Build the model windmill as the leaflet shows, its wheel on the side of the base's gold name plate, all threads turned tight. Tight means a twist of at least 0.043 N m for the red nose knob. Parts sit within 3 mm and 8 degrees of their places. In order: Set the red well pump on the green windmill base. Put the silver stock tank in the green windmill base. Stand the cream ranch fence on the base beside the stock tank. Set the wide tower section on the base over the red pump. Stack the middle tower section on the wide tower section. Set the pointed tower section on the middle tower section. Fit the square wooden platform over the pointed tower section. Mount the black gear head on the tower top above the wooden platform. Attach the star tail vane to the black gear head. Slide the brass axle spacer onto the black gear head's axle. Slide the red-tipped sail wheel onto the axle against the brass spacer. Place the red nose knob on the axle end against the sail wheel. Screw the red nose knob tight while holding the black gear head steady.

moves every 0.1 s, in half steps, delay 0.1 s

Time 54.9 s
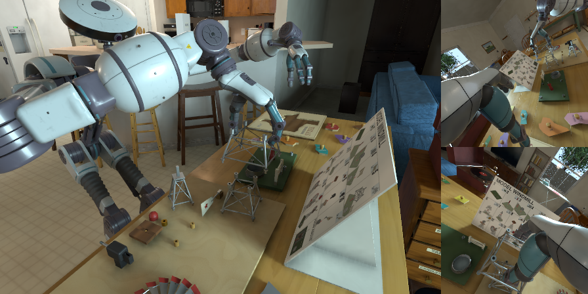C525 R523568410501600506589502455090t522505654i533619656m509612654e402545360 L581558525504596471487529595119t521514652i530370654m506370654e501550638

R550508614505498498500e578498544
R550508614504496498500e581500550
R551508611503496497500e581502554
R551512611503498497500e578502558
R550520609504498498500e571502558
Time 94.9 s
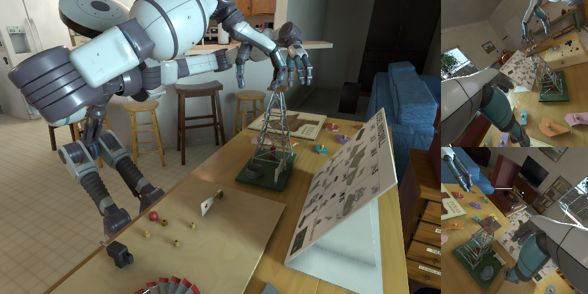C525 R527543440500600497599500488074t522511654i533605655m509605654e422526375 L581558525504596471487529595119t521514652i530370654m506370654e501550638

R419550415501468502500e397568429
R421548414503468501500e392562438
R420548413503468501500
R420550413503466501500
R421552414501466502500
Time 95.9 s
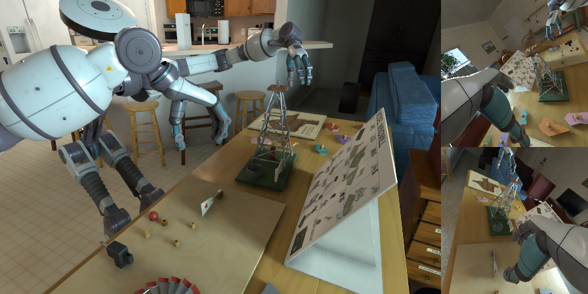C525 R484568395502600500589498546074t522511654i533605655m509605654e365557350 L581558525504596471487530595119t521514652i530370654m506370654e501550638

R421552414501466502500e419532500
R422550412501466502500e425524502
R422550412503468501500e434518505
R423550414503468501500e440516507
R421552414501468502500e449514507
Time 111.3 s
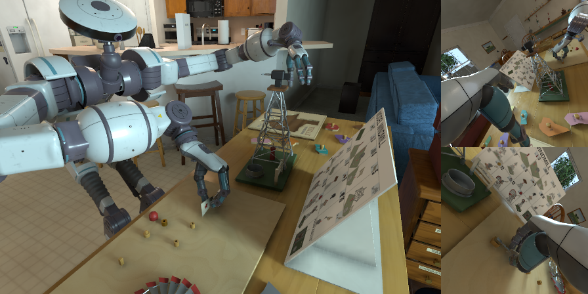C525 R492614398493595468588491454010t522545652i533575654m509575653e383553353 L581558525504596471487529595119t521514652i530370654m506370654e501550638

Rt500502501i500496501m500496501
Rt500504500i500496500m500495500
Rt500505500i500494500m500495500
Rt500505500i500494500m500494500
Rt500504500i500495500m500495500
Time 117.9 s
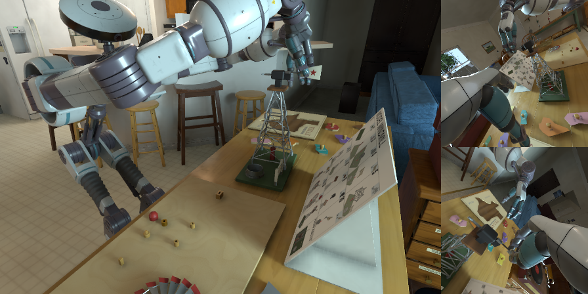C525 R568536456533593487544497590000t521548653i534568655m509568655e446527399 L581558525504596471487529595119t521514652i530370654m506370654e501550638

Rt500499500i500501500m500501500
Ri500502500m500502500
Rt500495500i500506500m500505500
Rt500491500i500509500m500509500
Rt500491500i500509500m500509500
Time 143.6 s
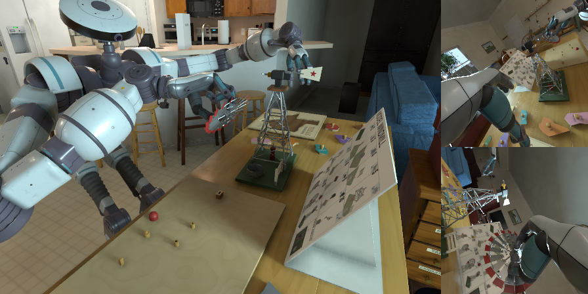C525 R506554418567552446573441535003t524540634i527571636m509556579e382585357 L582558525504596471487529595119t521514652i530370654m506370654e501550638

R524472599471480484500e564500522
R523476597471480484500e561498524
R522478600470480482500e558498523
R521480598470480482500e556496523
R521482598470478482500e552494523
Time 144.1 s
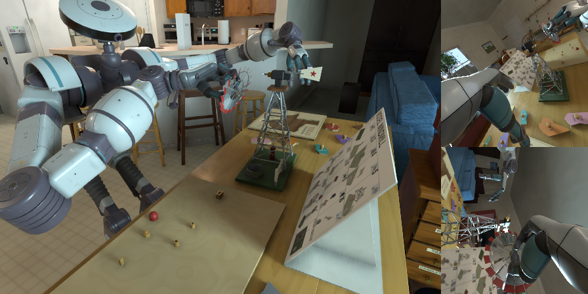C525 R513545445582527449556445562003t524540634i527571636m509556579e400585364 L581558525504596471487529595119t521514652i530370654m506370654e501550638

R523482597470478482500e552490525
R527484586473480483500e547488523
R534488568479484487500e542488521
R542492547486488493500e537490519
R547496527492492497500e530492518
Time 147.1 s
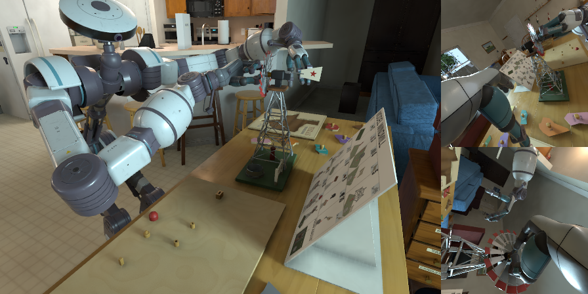C525 R539540471592495462533459585003t523540634i527571636m509556579e421585376 L581558525504596471487529595119t521514652i530370654m506370654e501550638

Rt500499500i500501500
hold
Rt500499500i500502500
Rt500497500i499505500m500499505
Rt501494500i499508500m500498509
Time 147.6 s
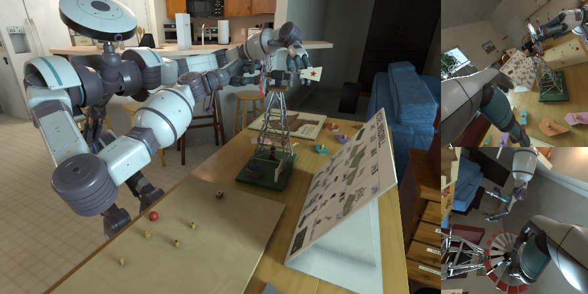C525 R539540471592495462533459585005t523539634i527572636m509556579e421585376 L581558525504596471487529595119t521514652i530370654m506370654e501550638

Rt501492501i499510500m500498509
Rt501495499m500500507
Rt500499499m500501505
R498500501m500501504
R484500507e498494496
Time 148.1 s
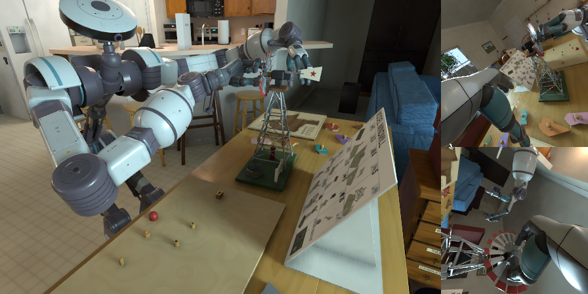C525 R539540471592495462533459585016t524532633i526583636m509554591e421585376 L581558525504596471487529595119t521514652i530370654m506370654e501550638

R467500514e496496495
R453500523e497500497
R448500525e498504501
R455500522e500502500
R466500517
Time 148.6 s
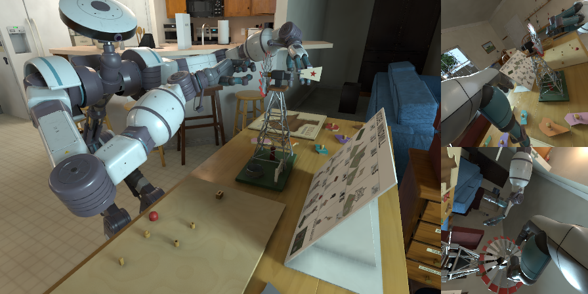C525 R528540475592495462533459585015t524533633i526583636m509555592e421584376 L581558525504596471487529595119t521514652i530370654m506370654e501550638

R482500510
hold
R500500500
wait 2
Rt501497504i499505506m500500505
Rt501485515i500519516m499502525
Rt500470520i501536518m498527551
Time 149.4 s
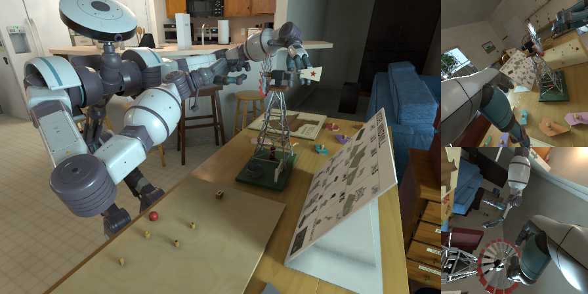C525 R525540477592495462533459585016t524533634i526584637m509555593e421585376 L581558525504596471487529595119t521514652i530370654m506370654e501550638

Rt500464515i507537511m500566554
Rt500468505i507526502m501565536
Rt498482499i507510499m503548512
Rt497491498i503504499m502522500
Ri502501500
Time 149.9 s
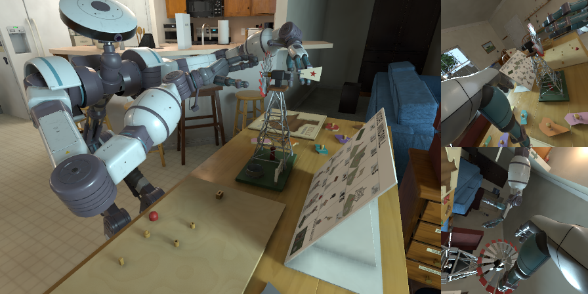C525 R525540477592495462533459585114t524489653i532629654m508620655e421585376 L581558525504596471487529595119t521514652i530370654m506370654e501550638

hold
hold
hold
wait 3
R490502482507504506500t500508502i500495501m500496501
R479502463516510512500t500511502i500492501m500493501
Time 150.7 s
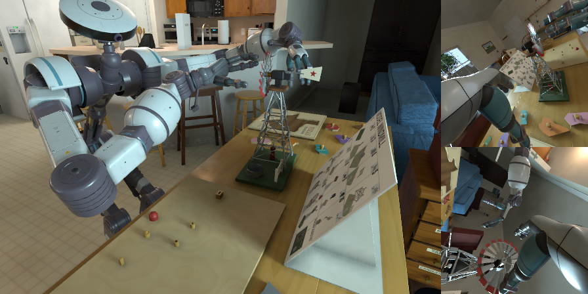C525 R525540477592496462533459585119t521487652i534629654m509630654e421585376 L581558525504596471487529595119t521514652i530370654m506370654e501550638

R468500442526516519500t500514501i500489500m500490500e481498486
R460500428535520524500t500512500i500490500m500489500e478494484
R456504419538524527500t500509500i500490500m500489500e474494481
R452508416539524529500t500509500i500490500m500489500e471496480
R451512412539526529500t500510500i500489500m500489500e470496481
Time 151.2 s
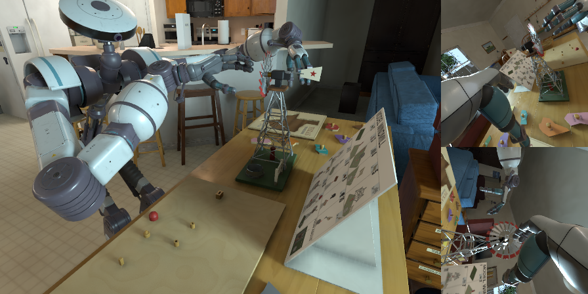C525 R515542458583526450555447564089t522505654i534613655m509615655e415584372 L581558525504596471487529595119t521514652i530370654m506370654e501550638

R446516412537526530500t500511500i500489500m500489500e467498480
R444522411537526530500t500510500i500489500m500489500e463500479
R440528413539524529500t500509500i500489500m500489500e452504475
R436536414536524528500t500508500i500489500m500489500e443510475
R433542418535524526500t500508500i500489500m500489500e435514476
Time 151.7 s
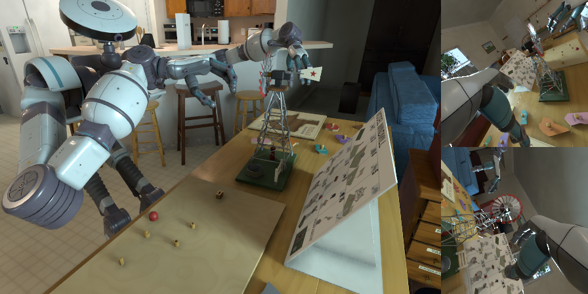C525 R499549435561563451579447531057t522519654i534596655m509598655e403585365 L582558525504596471487529595119t521514652i530370654m506370654e501550638

R432546420534522527500t500509500i500495500m500494500
R433550422533522525500t500503500i500495500m500494500
R433552422533522525500t500503500m500496500
R432552420531520526500i500498500m500499500
R432552420531520526500t500505499i500497499m500498499e401514482
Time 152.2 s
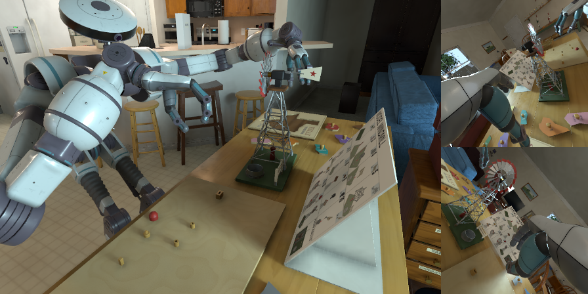C525 R480563415536587465593462500039t522527654i534586655m509587655e383591360 L581558525504596471487529595119t521514652i530370654m506370654e501550638

R432554420533520525500t500503500i500499500m500499500e396510487
R434556424532520523500t500503500i500498500m500498500
R437562427529520522500t499500500i500501500
R444568437525516522500i500501500
R454572446521514517500t500499500
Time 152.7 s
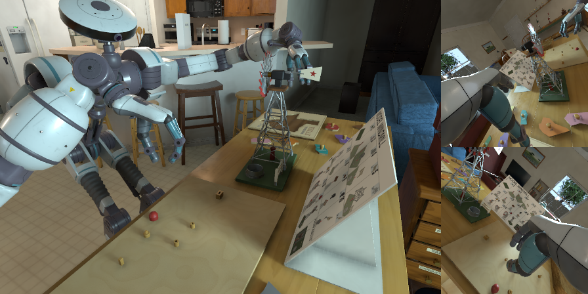C525 R461579396512598487596485476034t521531653i534585654m509585655e355595357 L581558525504596471487529595119t521514652i530370654m506370654e501550638

R467572460516510512500
R477570473510508509500m500501500
R483570481507506506500
R490570487504504505500
R495560493
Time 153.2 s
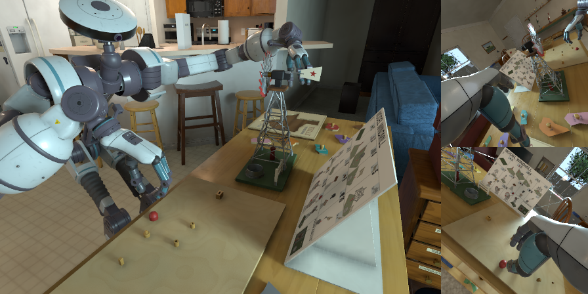C525 R453599388502600499595498468035t521530653i534586654m509586655e335600360 L581558525504596471487529595119t521514652i530370654m506370654e501550638

R497546499
R498524501
hold
hold
R501514497
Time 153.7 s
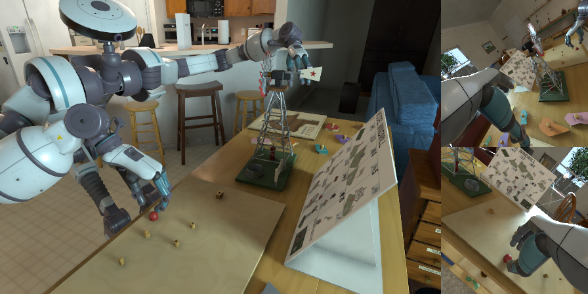C525 R453607388501600499595499468035t521530653i534586654m509586655e330603362 L581558525504596471487529595119t521514652i530370654m506370654e501550638

R501528497500502500500
R499534498
R500530500
R500528500
R501526502
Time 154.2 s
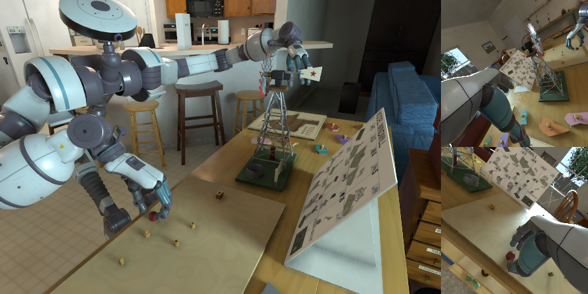C525 R453613387501600499594499467035t521530653i534586654m509586655e327605364 L581558525504596471487529595119t521514652i530370654m506370654e501550638

R500516500
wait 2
Rt500502500i500499500m500498500
Rt500505500i500495500m500495500
Rm500495500
Rt500506500i500495500m500495500
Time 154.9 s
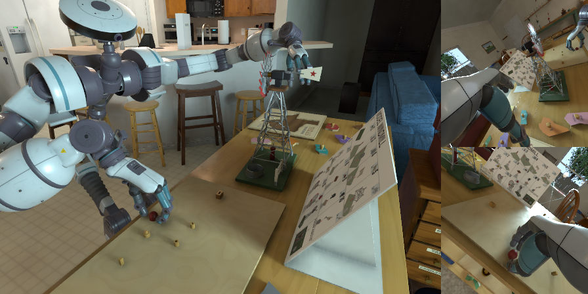C525 R453616387501600499594499467033t522530653i534584655m509584655e326606365 L581558525504596471487529595119t521514652i530370654m506370654e501550638

Rt500505500i500495500m500495500
Rt500506500i500495500m500495500
Rt500506500i500495500m500495500
Rt500507499i500495500m500495500
Rt500504499i500495500m500495500
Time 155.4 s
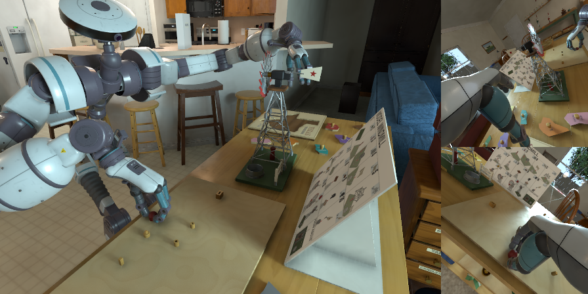C525 R453616387501600499594499467020t522536654i534576655m509577655e326606365 L581558525504596471487529595119t521514652i530370654m506370654e501550638

Rt500505498i500499499m500499499
Rt500508498i499499499m500498498
hold
R500500500t500507499
R500486500i500498499
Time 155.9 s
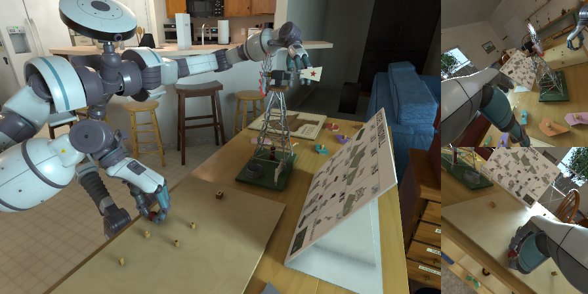C525 R453616387501600499594499467017t522537653i534575655m509575654e326606365 L581558525504596471487529595119t521514652i530370654m506370654e501550638

R502468499
R500458500
R500460500
R500476500
R500492500
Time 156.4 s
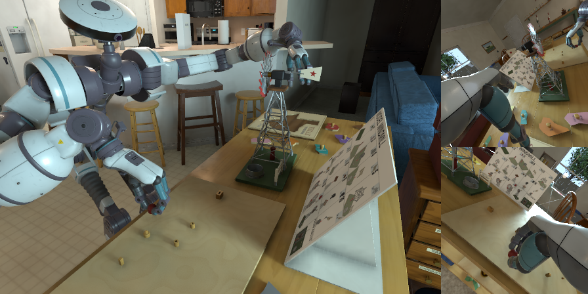C525 R453608387501600499594498467017t522538654i534576654m509576654e329604363 L581558525504596471487529595119t521514652i530370654m506370654e501550638

R500500500501500502500
hold
hold
R510478507494494501500 L494484487502504499500t500499500i500501500m500502500
R522456516486488502500 L487468475504508498500t500495501i500505501m500505500
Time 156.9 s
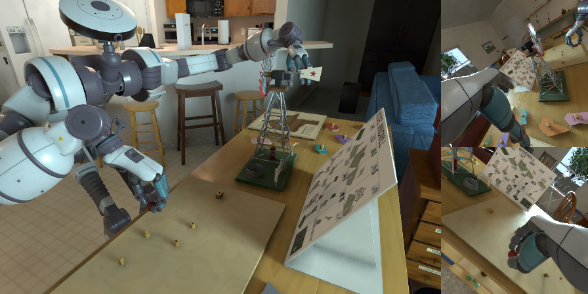C525 R453607387501600499594499467017t522538654i534576654m509576654e330603362 L581558525504596471487529595119t521514652i530370654m506370654e501550638

R541440530476476504500 L486458467505512498500t500492501i500508501m500508500
R557432541466466506500 L485458465506514499500t500490501i500510501m500510500e533490466
R564430546460462509500 L482456464504514500500t500489500i500510500m500511500
R565434548458460510500 L483454466504512500500t500489500i500510500m500511500
R565440548458460508500 L483456466506512499500t500489500i500510500m500511500
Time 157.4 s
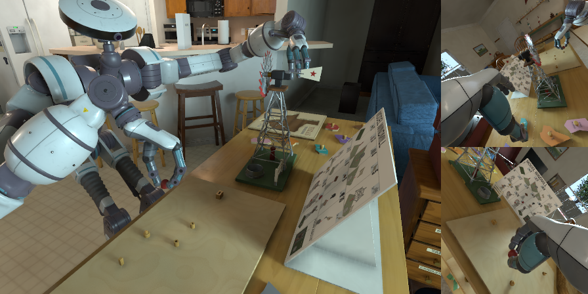C525 R464592394499597475600498490017t522538654i534576654m509576654e356598358 L577548517502597474497526597100t522502653i530383655m506381654e509549629

R565440548459460507500 L482454464505512498500t500489500i500510500m500511500
R562442547459458507500 L479456463504512498500t500489500i500511500m500511500
R562442547459458507500 L479458463504514500500t500489500i500511500m500512500e530480459
R562442547459460507500 L478460459504514500500t500490500i500511500m500512500
R561442545459460507500 L476464456505512498500t500490500i500511500m500511500
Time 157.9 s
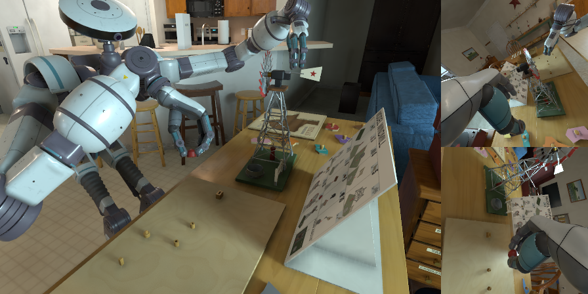C525 R482575405509580441596509527017t522538654i534576654m509576654e386584358 L572536508500598479509521597066t522486653i530399655m506399654e517545618

R558444547459458507500 L475472454505512498500t500492500i500505500m500505500
R555448550459458507500e564432516 L473474453504514500500t500498500i500504500m500504500
R553452556459460507500 L472478451504514500500t500498500
R551454556459460507500 L471484449506512499500i500503500m500501500
R544460561459458507500 L471490449506512499500t500492499i500507499m500503499
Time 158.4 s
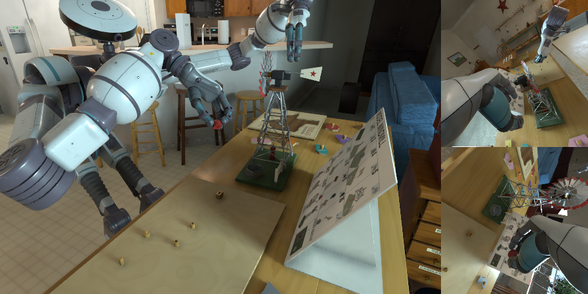C525 R498560418530555422579532552017t522538654i534576654m509576654e406567363 L565528496498599484521516596047t522476653i530409655m506409654e524541605

R541462565459458507500 L470492447504512498500t500498500i500500499m499500500e516486458
R538466571459458507500 L470496447504512498500i500499500m499500500
R534470577459458507500 L469500450504512498500m500499500
R530476583460460509500 L469506450504512500500
R527478586460460509500 L470504447504510500500
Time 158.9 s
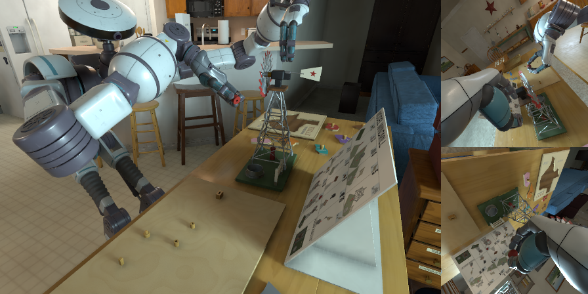C525 R510549436558527423554559560017t522538654i534576654m509576654e420552370 L557527482498599489532511594042t522473653i530410655m505410654e529538594

R524480590459458507500 L470504447504510498500
R522482591459458507500 L469504448504510498500
R522482591462460508500 L471502454502510499500
R527484586464464507500 L477502462503508501500
R535488570472472506500 L489502479
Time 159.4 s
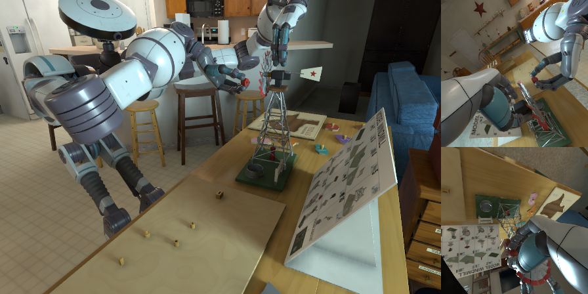C525 R518543461582506443528583548017t522538654i534576654m509576654e432538381 L549528468498600493541508591043t522474653i530410655m506410654e532538582

R538492551482480504500 L497502493500502500500
R539496533490488502500
R536498523t501506499i499497500
R523498512e512498512 Le495486509
Re502492504
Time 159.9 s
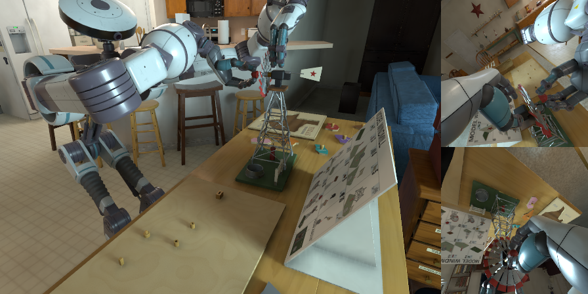C525 R528541474590500456518591538017t522538654i534576654m509576654e440532390 L548528466498600493543507590043t522474653i530410655m506410654e533537579

hold
hold
hold
hold
R502502499
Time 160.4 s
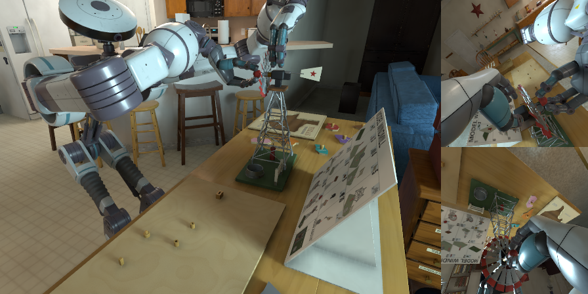C525 R529540475590500456518591538017t522538654i534576655m509576654e440531390 L548528466498600493543507590043t522474653i530410655m506410654e532536580

L502500499
hold
hold
hold
L499518503t500497500i500503500m500503501
L497536503m500500501
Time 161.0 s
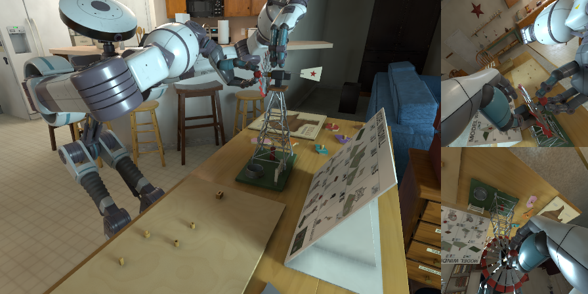C525 R529541475590500456518591538017t522538654i534576655m509576654e440532390 L548528466498600493543507590043t522474653i530410655m506410654e533536580

L497546503t500489498i500507498m500503499
L499540503t500499500i500501500m500502500
L501524502
hold
hold
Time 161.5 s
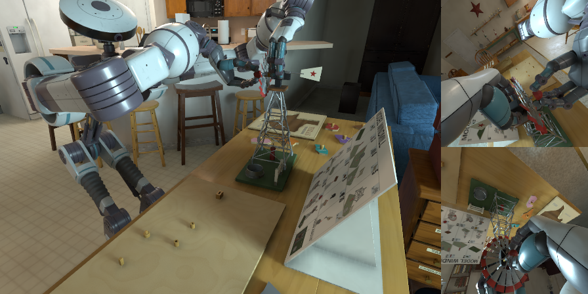C525 R530541475590501456518591538017t522538654i534576655m509576654e440532390 L548537466498600493543507590035t522469653i530414654m506413655e532540583

hold
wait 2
Lt500497500i500504500m500504500
Lt500496500i500505500m500506500
Lt500496500i500506500
Lt500496500i500506500m500506500
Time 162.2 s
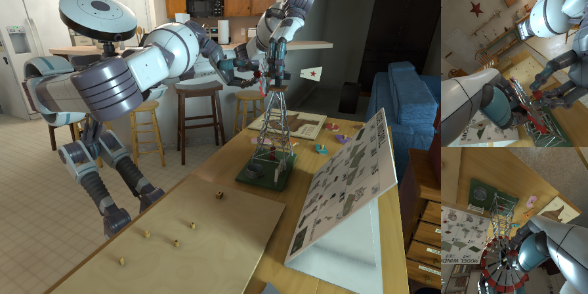C525 R529541475590500456518591538017t522538654i534576655m509576654e440532390 L548537466498600493543507590030t522468653i530417655m506418655e532540583

Lt500496500i500506500m500506500
Lt500496500i500506500m500506500
Lt500498499i500502499m500501499
Lt500492498i500505498m500502498
Lt501485496i500508497m500504498
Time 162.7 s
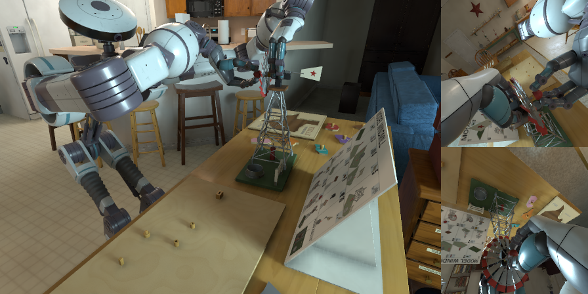C525 R529541475590500456518591538017t522538654i534576655m509576654e440532390 L548537466498600493543507590023t522466653i530422655m506422655e532540583

Lt501484496i500510497m500505498
Lt501484496i500511497m500506498
L500500500
hold
hold
R504500498
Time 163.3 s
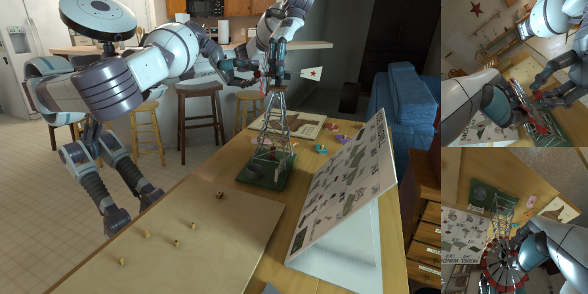C525 R529541475590500456518591538017t522538654i534576655m509576654e440532390 L548537466498600493543507590021t522464653i530423655m506422654e532540583

R508498499500502500500
R508498499
R505500498500502500500
R507500497
R507500497
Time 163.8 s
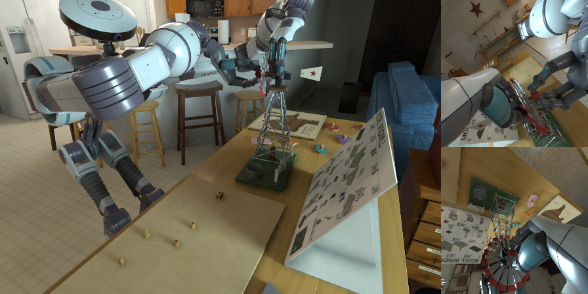C525 R531540474589500455519591538017t522538654i534576655m509576654e440531390 L548537466498600493543507590021t522464653i530423655m506422654e532540583

R505500498
hold
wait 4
R498500501
hold
Rt500505499m499498500
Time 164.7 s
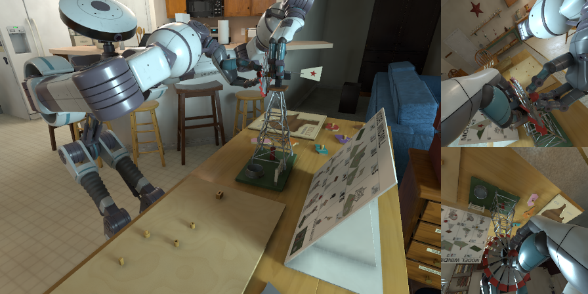C525 R532540474589501455519591538017t522538654i534576655m509576654e440532390 L548537466498600493543507590021t522464653i530423655m506422654e532540583

hold
hold
R504500498
R505498498500502500500
hold
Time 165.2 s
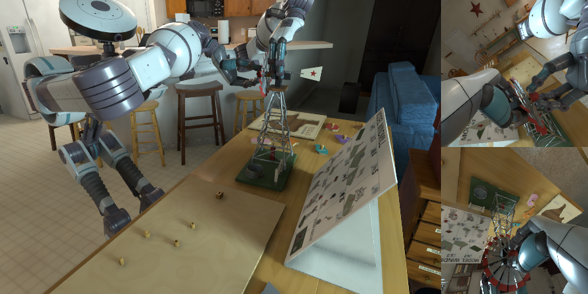C525 R532540474589500455519591538017t522538654i534576655m509576655e440532390 L548537466498600493543507590021t522464653i530423655m506422654e532540583

R503500501
hold
hold
L500502500
R502502499
Re497498499 L500504500e498488505
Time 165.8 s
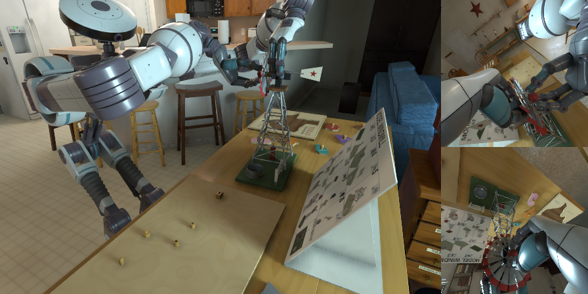C525 R532540474589501454519591538017t522538654i534576655m508576655e441531391 L548537466498600493543507590021t521464653i530423655m506422654e532540583

Le495480509
hold
Re495488498 Le495484509
Re492480497 Le494476511
Re490476498 Le492474512
